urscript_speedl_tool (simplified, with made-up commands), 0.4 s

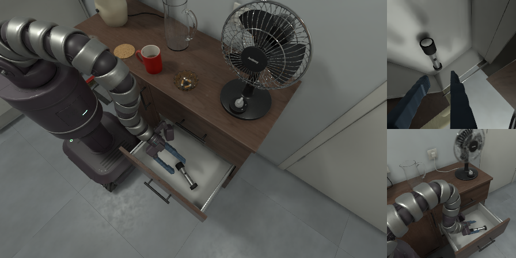R -48 963 328, 70 60 -37, 68 -44 58, 64. Camera 1109, 1 88 47, 100 -1 0

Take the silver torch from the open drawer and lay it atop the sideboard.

speedl(in_tool([-0.003, -0.022, 0.079, 0.12, 0.09, -0.04]), a=5)
rq_move(126)
